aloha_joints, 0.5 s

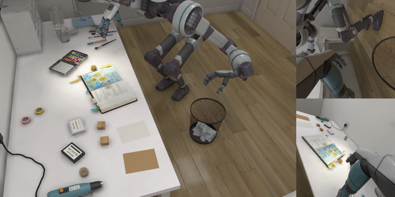R joints 151 33 -69 121 -102 107 -97, 670 -5 930, 0 0 -100, 100 0 0, 119, tips 21 -14 152, 30 130 154, 6 130 155. L joints -4 15 72 123 118 -99 -143, 268 534 539, 81 -11 -58, 13 99 0, 91, tips 22 -2 153, 30 -114 154, 6 -113 154. Torso joints 91. Camera 1570 1159 1773, -52 -49 -70, -69 72 0
[-0.066, 0.254, 1.265, 2.148, 2.059, -1.728, -2.502, 0.76, 0.022, -0.002, 0.153, 0.030, -0.114, 0.154, 0.006, -0.113, 0.154, 2.630, 0.574, -1.198, 2.113, -1.780, 1.864, -1.695, 1.00, 0.021, -0.014, 0.152, 0.030, 0.130, 0.154, 0.006, 0.130, 0.155, 0.091]

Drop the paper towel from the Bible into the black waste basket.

done
